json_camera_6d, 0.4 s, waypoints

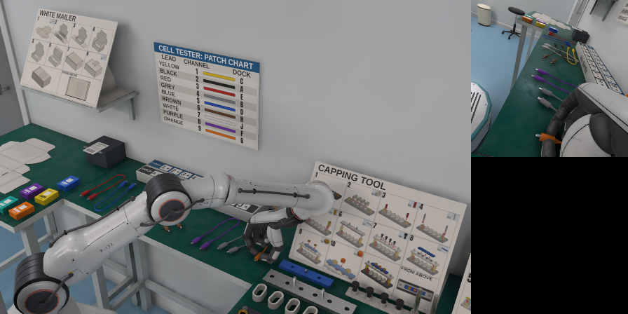R 71 305 1465, -16 93 33, -69 -35 63, 0, tips 25 51 153, 26 80 156, 9 62 94, -14 58 84, -30 58 76. Base. Camera 983, -1 -87 -49
{"arm": {"position": [0.071, 0.305, 1.465], "rotation": [-0.702, 0.130, -0.700, -0.694, -0.347, 0.631], "gripper": 0.000, "thumb": [0.025, 0.051, 0.153], "index": [0.026, 0.080, 0.156], "middle": [0.009, 0.062, 0.094], "ring": [-0.014, 0.058, 0.084], "little": [-0.030, 0.058, 0.076]}, "base": [0.000, 0.000, 0.000]}

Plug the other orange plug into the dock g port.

{"arm": {"position": [0.070, 0.278, 1.450], "rotation": [-0.702, 0.130, -0.700, -0.694, -0.347, 0.631], "gripper": 0.000, "thumb": [0.025, 0.056, 0.152], "index": [0.026, 0.075, 0.154], "middle": [0.009, 0.064, 0.089], "ring": [-0.014, 0.061, 0.079], "little": [-0.031, 0.059, 0.072]}, "base": [0.000, 0.000, 0.000]}
